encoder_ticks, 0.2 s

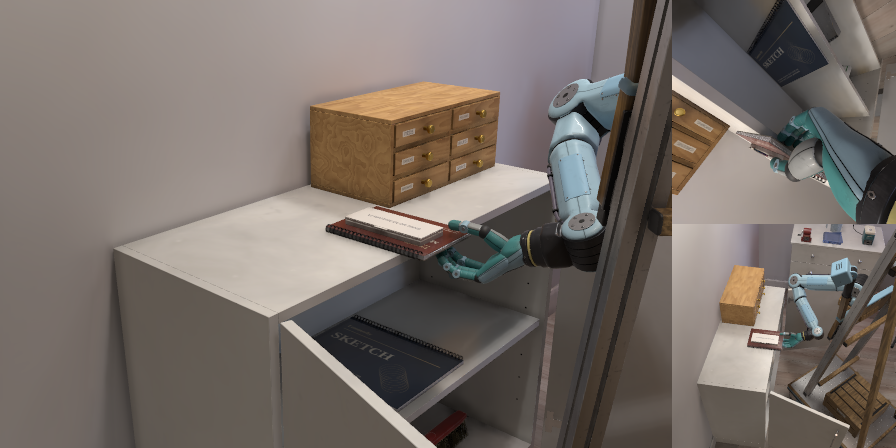R joints -18 106 45 137 -21 -104 113, 391 375 803, 53 79 31, 17 26 -95, 27, tips 15 26 125, 21 68 125, 4 69 126, -13 69 121, -27 71 110. Torso joints 661. Camera -793 647 1270, 94 -6 -35, -6 -100 0
1847,3252,2555,3604,1814,861,3329,27,15,26,125,21,68,125,4,69,126,-13,69,121,-27,71,110,661

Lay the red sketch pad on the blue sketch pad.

1847,3252,2555,3604,1814,862,3329,22,15,30,125,21,65,126,4,65,126,-13,66,121,-27,68,110,661
